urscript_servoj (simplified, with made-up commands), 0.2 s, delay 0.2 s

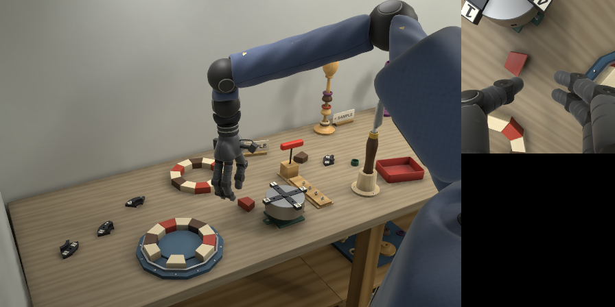R joints 118 46 -130 97 -73 21 35, 762 -400 907, -11 2 -99, -20 98 4, 43, tips 0 -33 176, 15 32 178, -15 32 178. Torso joints 622. Base. Camera -27 530 1717, 57 -66 -49, -76 -65 0
servoj([2.0597, 0.8031, -2.2609, 1.7016, -1.2700, 0.3697, 0.6124])
rq_move(183)
set_thumb([0.000, -0.033, 0.176])
set_index([0.015, 0.032, 0.178])
set_middle([-0.015, 0.032, 0.178])
set_torso([0.622])
set_base([0.000, 0.000, 0.0000])

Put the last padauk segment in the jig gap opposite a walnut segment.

servoj([2.0555, 0.9050, -2.2381, 1.7652, -1.2576, 0.2582, 0.8687])
set_base([0.000, 0.000, 0.0003])
